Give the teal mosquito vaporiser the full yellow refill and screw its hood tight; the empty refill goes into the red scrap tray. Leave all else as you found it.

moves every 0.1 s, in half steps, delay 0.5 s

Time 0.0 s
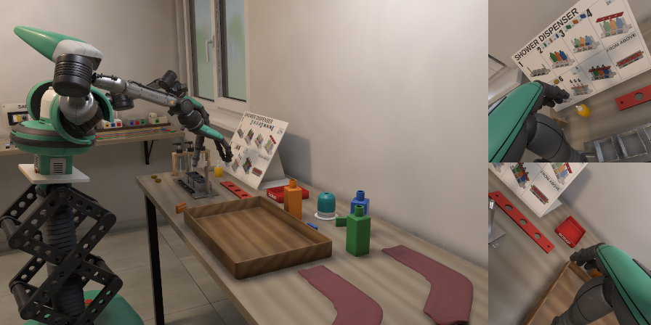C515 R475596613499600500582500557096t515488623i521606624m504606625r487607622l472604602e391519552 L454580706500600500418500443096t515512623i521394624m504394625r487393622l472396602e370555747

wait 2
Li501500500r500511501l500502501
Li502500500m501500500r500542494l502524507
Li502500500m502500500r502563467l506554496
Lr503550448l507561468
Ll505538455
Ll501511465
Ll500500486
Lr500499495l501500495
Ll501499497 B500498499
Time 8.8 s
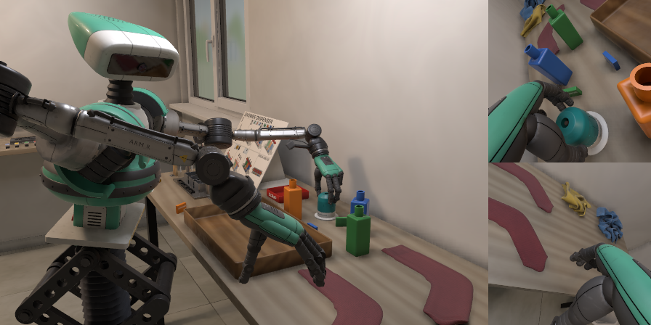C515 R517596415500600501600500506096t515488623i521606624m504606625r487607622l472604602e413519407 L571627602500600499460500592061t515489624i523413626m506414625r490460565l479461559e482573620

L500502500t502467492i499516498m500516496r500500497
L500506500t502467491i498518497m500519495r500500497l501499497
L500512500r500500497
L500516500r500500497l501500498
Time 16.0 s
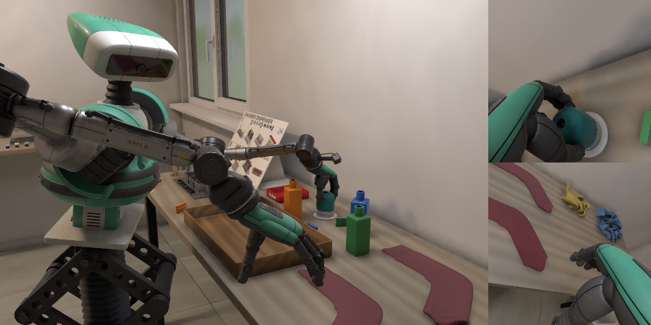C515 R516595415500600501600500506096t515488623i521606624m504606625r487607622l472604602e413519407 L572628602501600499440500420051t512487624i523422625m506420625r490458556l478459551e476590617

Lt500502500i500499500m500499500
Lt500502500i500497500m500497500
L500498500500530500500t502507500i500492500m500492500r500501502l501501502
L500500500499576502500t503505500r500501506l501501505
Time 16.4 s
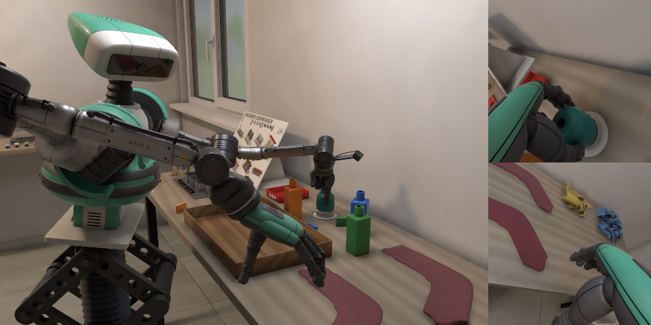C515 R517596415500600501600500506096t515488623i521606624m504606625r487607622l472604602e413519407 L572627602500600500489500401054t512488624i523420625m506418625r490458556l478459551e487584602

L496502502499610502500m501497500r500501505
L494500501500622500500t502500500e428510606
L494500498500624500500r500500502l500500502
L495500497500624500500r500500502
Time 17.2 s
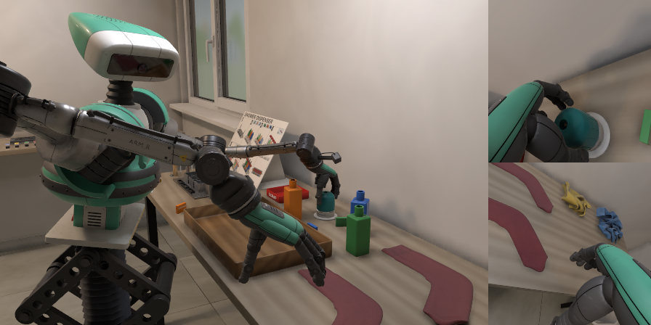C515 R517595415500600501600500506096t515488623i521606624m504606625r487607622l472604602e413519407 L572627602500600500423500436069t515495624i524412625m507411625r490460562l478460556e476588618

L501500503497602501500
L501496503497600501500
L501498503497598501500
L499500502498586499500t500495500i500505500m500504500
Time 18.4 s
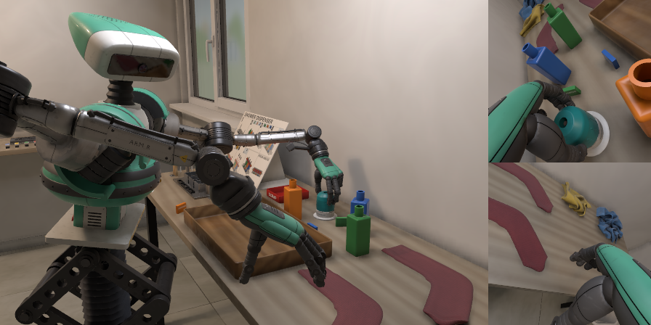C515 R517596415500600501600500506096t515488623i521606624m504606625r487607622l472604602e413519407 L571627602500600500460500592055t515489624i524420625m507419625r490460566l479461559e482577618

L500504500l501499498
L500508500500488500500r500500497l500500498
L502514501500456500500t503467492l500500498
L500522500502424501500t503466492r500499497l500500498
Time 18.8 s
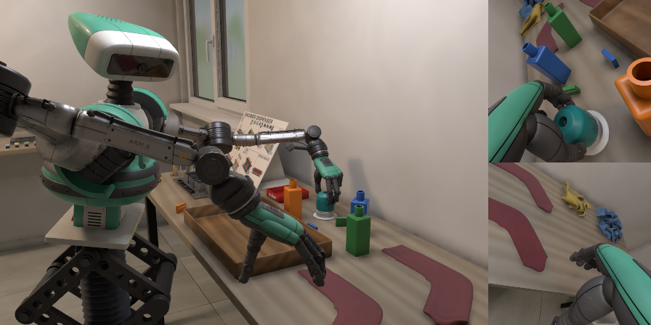C515 R517596415500600501600500506096t515488623i521606624m504606625r487607622l472604602e413519407 L571627602500600500460500592052t515486624i524419625m506419625r490460563l479461556e482577618

L500524500503406499500e430528562
L501524498500400500500m500515497r500499498l500499498e441530542
L502524497500396500500e457550507
L502522497500392500500e474560481
L503522499500388500500i498517497r499499499l500499499e494548470
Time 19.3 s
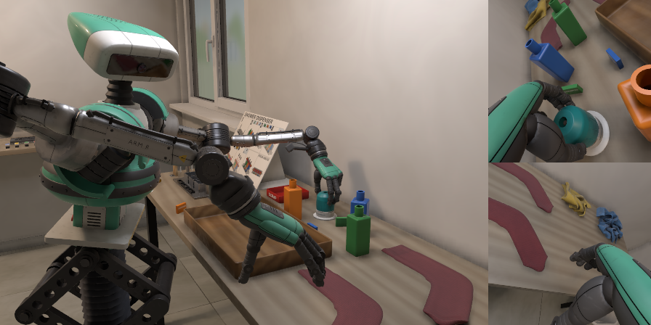C515 R516596415500600501600500506096t515488623i521606624m504606625r487607622l472604602e413519407 L571627602500600500449500586052t515486624i524420625m506420625r490460559l479460554e479579621

L503522499500382500500
L504522501502378501500
L504522501502374501500r500498499
L506520502500374500500
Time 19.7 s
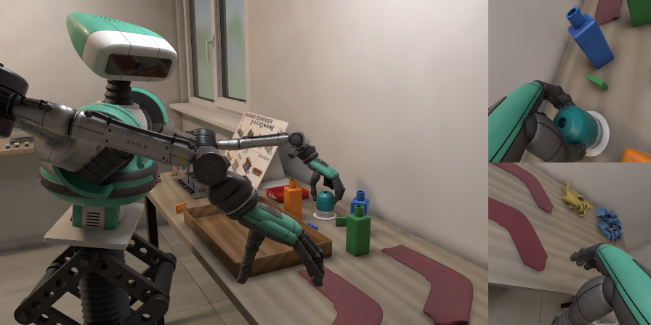C515 R516595415500600501600500506096t515488623i521606624m504606625r487607622l472604602e413519407 L571627602500600500406500534052t514487624i524421625m506420624r490459557l478459552e467586629

L505520503502374501500
L503518502502384501500t505473495i499512498m500512498
L502506501502424501500t502491500i500504500m500504500
L503496499502468501500t501500500i500499500m500499500r500501500
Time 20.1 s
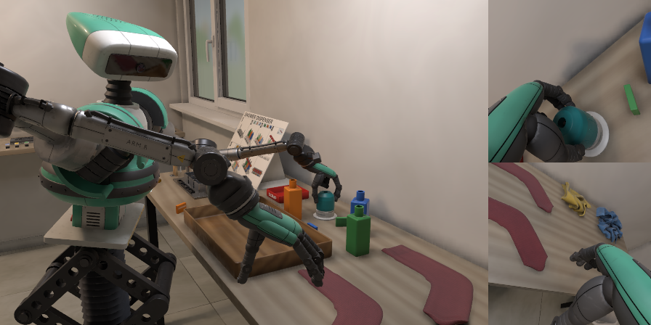C515 R516595415500600501600500506096t515488623i521606624m504606625r487607622l472604602e413519407 L571627602500600499410500456052t512487624i524421625m506420624r490458556l478458551e470593621

L502494501t501501500i500499500
L500496500t502501500i500498500m500499500
Lt501502500i500498500m500498500
Lt501506500i500495500m500494500r500500502l500501501
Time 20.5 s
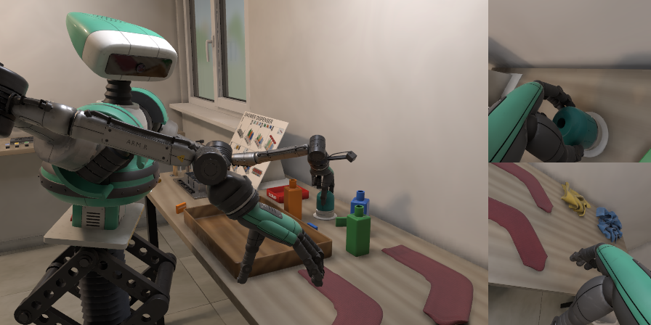C515 R516595414500600501600500506096t515488623i521606624m504606625r487607622l472604602e413519407 L572627602501600499475499403052t510487624i524421625m506420624r490457555l478458551e484590601

Lt503507500i500493500m500492500r500501504l501503503
Lt503504500i500495500m500495500r500502507l500501504
Lm500499500l501502504
L500500500500524500500t501499500r500500504l501501505e486508529
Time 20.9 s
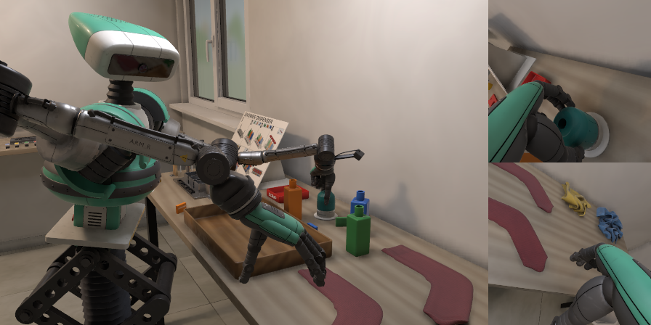C515 R517596415500600501600500506096t515488623i521606624m504606625r487607622l472604602e413519407 L572627602500600500489500401057t511490624i524419625m506418625r490458556l478458551e486588598

L498500499499570502500r500500503
L497502501499604502500t501499500l500499503
L496500499500618500500r500500502l500500502
L496498499500620500500e434508593
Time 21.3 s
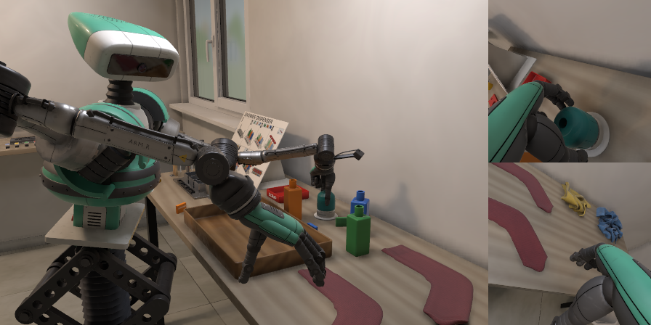C515 R517595415500600501600500506096t515488623i521606624m504606625r487607622l472604602e413519407 L572626602500600500489500401070t513496624i524412625m506411625r490459560l478460553e486588598

L496498499500620500500r500500501
L497500501497620501500
L497498501497618501500
L499498502497614501500
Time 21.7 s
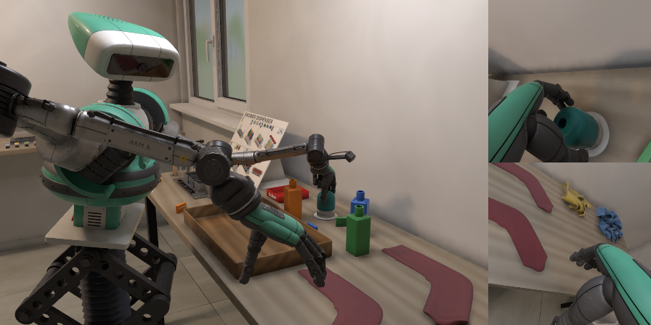C515 R517596415500600501600500506096t515488623i521606624m504606625r487607622l472604602e413519407 L572627602499600500450499413068t514495624i524412625m506411625r490460565l479461558e479592608

L501496503497610498500e512470511
L499496504497608498500
L501496506498606499500
L502500501497600501500t500496500i500503500m500502500
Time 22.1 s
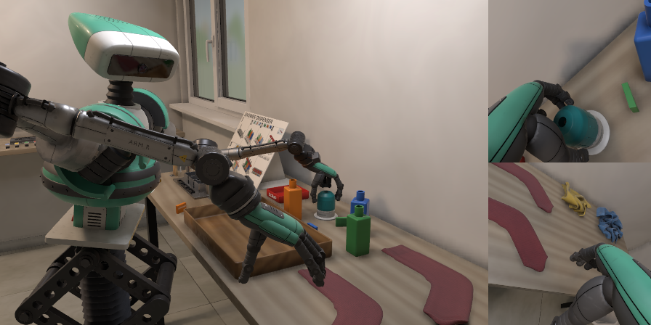C515 R517596415500600501600500506096t515488623i521606624m504606625r487607622l472604602e413519407 L571627601499600501402499480068t515495624i524412625m506411625r490460566l479461560e468592624

L501498498497568501500t500490500i500509500m500508500
L498500499t500487500i500513500m500512500
Lt500495500i500505500m500511500
Lt500496500m500501500
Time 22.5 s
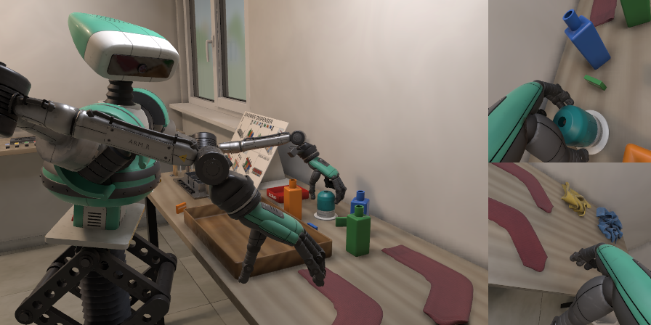C515 R517595415500600501600500506096t515488623i521606624m504606625r487607622l472604602e413519407 L571627602499600501416499555068t515495624i524412625m506411625r490460566l479461560e470586627

Lt501482498i499507499m500505498r500500498l500499498
L500500500500500500500t502469494i498513498m500511497r500500497l501500497
L500500500t503466492i498516497m500515496r500500497l501500497
Lt503466491i498518497m500517496r500500497l501499497
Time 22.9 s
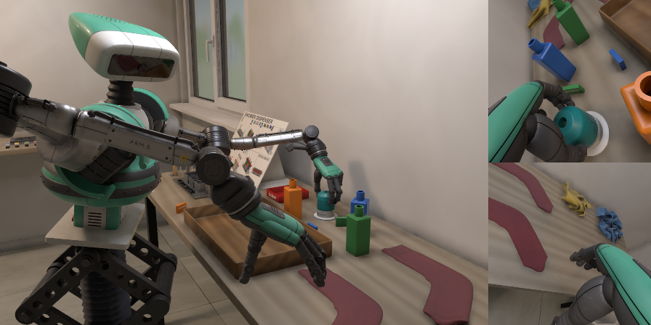C515 R517596415500600501600500506096t515488623i521606624m504606625r487607622l472604602e413519407 L571627602500600500452500588055t515488624i524419625m506418625r490460566l479461560e480581619

L500502500t503466492r500500497l501500497
L500506500500496500500r500500497l500500498
L501514498500462500500r500500497l500500498
L501522498502420501500
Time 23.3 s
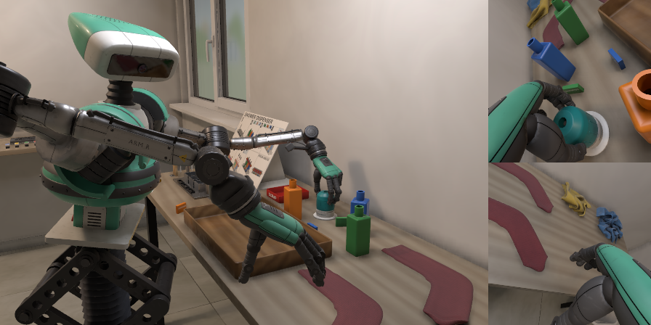C515 R517595415500600501600500506096t515488623i521606624m504606625r487607622l472604602e413519407 L571627602500600500452500588053t515486624i524420625m506418625r490460564l479461558e480581619

L501524496500396500500r500499497l500499498e429558535
L501524496500390500500e445572500
L502522497500386500500e464570478
L504522498500380500500r499499499l500499499e485552468
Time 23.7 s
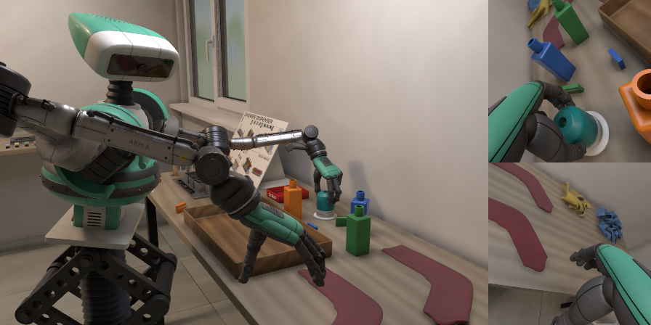C515 R517595415500600501600500506096t515488623i521606624m504606625r487607622l472604602e413519407 L571627602500600500451500587052t515486624i524421625m506419625r490460560l479461554e479581619

L503522499500378500500
L503522499500380500500
L504522501502380501500r500498499
L504522501502378501500
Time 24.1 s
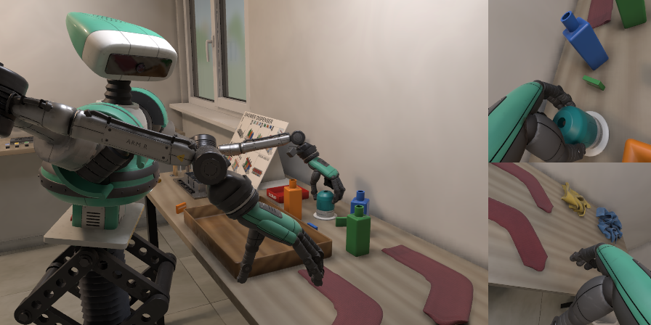C515 R516595415500600501600500506096t515488623i521606624m504606625r487607622l472604602e413519407 L571627602500600500409500541051t513486624i524421625m506419624r490459557l479460552e468591625

L503522502502378501500
L502522501501380503500e571458408
L500520500501408503500e557452432
L499520502503454502500
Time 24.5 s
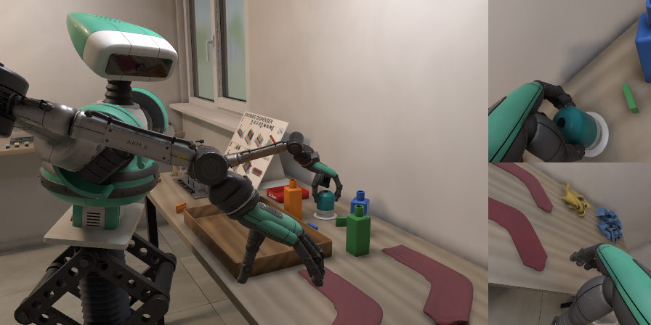C515 R516595414500600501600500506096t515488623i521606624m504606625r487607622l472604602e413519407 L572627602501600499408500460051t512486624i524421625m506419624r490458557l478459551e469598617

hold
hold
L499508502499498502500t507469493i498515498m499515497
L500496500t506474495i498512499m499513498
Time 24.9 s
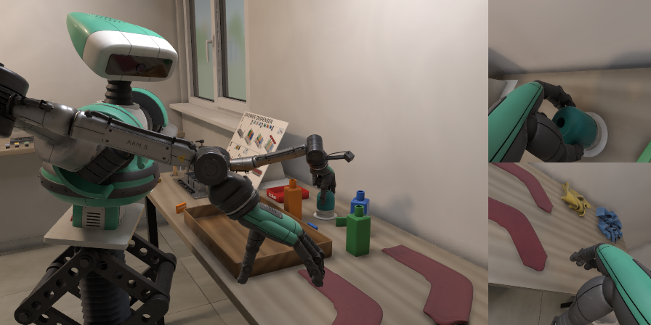C515 R516596414500600501600500506096t515488623i521606624m504606625r487607622l472604602e413519407 L572627602501600499469499405051t510486624i525422625m506419624r490457556l478459551e482594599

L500478500t504477496i498511499m500511498
L500458500t502479497i498511499m500510499
L500438500t501481497i499510499m501509499
L498430499
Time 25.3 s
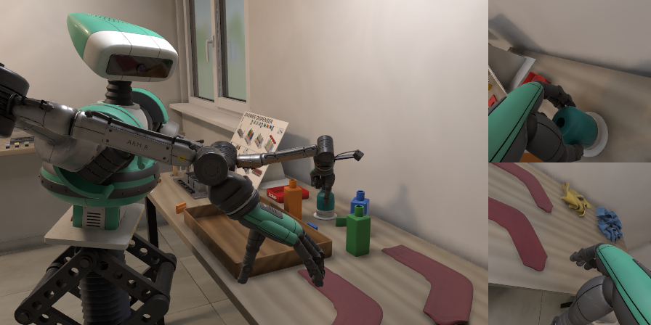C515 R516595414500600501600500506096t515488623i521606624m504606625r487607622l472604602e413519407 L572627602501600500488500401051t511486624i525421625m507418624r490457556l478459551e486590595

L498440499t500482497i499509499
L500458500t500479497i498511499m500510498
L500480500t501478496m500511497
L500492500t502477496
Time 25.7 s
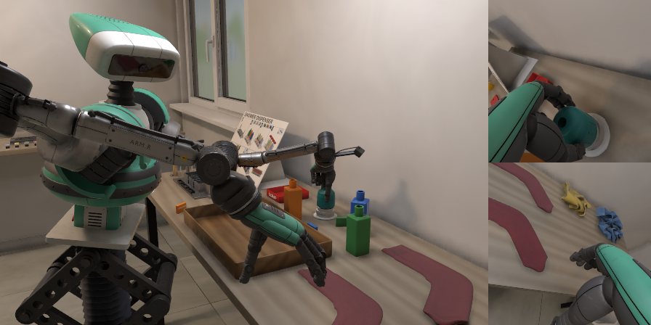C515 R517596415500600501600500506096t515488623i521606624m504606625r487607622l472604602e413519407 L572623602500600500489500401052t513486624i524420625m506418625r490457556l478459551e487589595

Li499511498
hold
L499500502500502500500t502476496m500512498
L494502516500510500500
